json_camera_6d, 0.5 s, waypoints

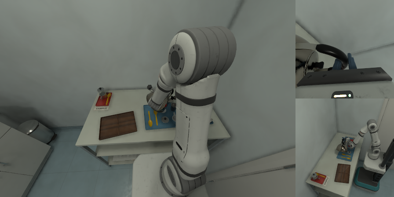R 146 -99 709, 46 -55 70, 29 -65 -70, 18. Base. Camera 1571, 0 -69 -72
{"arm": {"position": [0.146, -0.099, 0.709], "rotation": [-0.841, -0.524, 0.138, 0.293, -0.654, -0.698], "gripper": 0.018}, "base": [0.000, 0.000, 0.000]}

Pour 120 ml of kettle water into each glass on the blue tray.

{"arm": {"position": [0.145, -0.100, 0.707], "rotation": [-0.844, -0.518, 0.139, 0.288, -0.656, -0.698], "gripper": 0.000}, "base": [0.000, 0.000, 0.000]}
